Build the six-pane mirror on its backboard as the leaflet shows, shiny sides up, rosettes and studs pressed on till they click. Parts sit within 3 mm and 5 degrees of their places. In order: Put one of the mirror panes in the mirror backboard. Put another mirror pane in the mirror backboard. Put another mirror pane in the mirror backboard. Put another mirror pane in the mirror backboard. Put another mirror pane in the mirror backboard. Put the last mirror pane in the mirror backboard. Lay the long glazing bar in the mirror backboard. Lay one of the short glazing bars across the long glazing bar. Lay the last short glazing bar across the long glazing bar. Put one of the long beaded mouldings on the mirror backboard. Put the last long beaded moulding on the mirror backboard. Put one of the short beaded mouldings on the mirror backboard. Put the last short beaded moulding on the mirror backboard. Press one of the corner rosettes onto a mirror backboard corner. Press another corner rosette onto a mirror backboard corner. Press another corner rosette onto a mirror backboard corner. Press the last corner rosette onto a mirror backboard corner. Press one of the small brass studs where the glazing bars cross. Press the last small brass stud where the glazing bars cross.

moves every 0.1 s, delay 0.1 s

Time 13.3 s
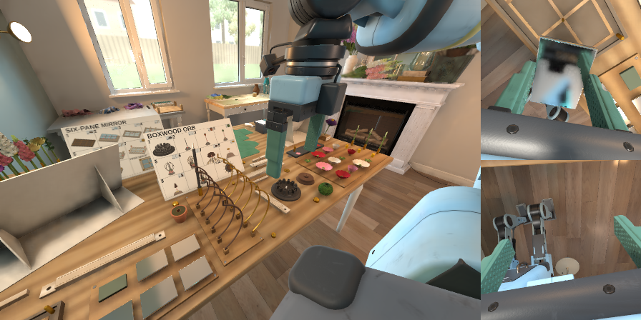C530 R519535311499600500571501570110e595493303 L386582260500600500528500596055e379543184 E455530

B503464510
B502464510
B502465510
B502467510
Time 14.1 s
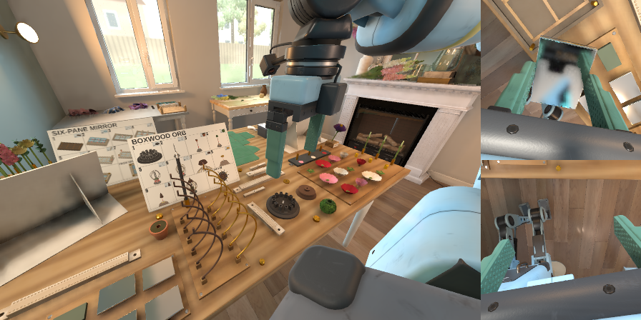C530 R519535311499600500571501570110e595493303 L386582260500600500528500596055e379543184 E455530

B501484505
B501489503
B501494501
hold
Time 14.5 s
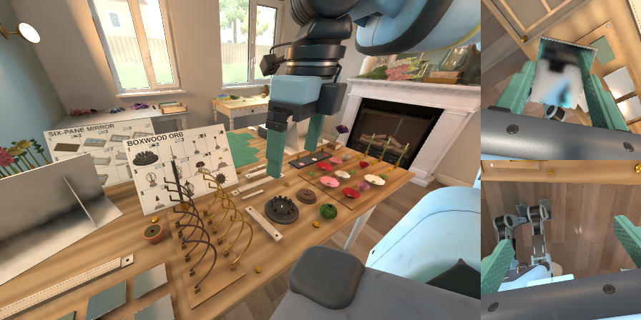C530 R519535311499600500571501570110e595493304 L386582260500600500528501596055e380543184 E455530

hold
hold
hold
hold
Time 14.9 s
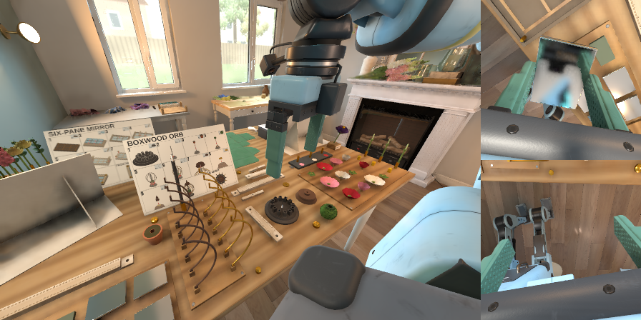C530 R519535311499600500571501570110e596493305 L386582260500600500528500596055e380543185 E455530

E505500
E523499
E553497
E586494
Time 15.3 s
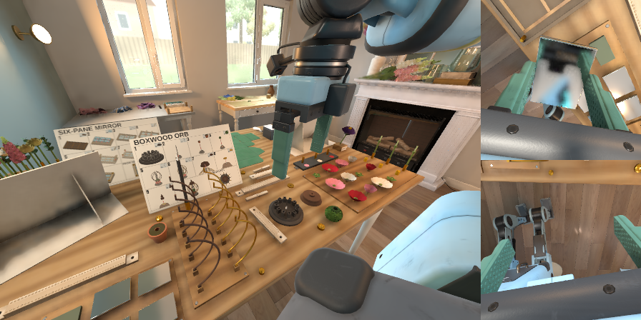C530 R527535309499600500577501563110e602493296 L390582270500600500536500593055e377543195 E460530

E615492
E634491
E641490
E634491
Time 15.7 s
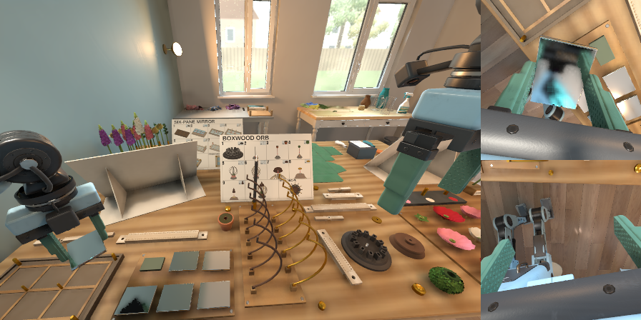C528 R560536286499600500598501522110e622494241 L420583313500600500574500567055e376544252 E487528

E614492
E584494
E549497
hold
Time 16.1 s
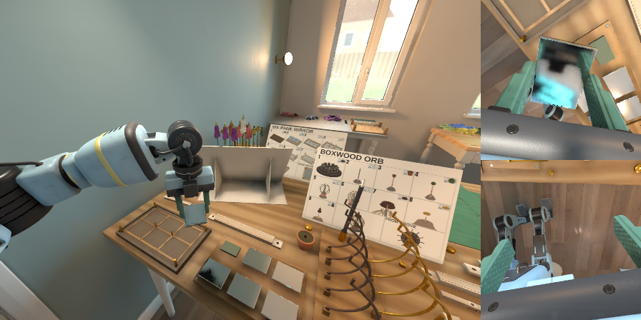C526 R581537248500600501596501473110e614495179 L471584338500600500597500523055e403545307 E515526

hold
hold
hold
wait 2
L491505508500496500500
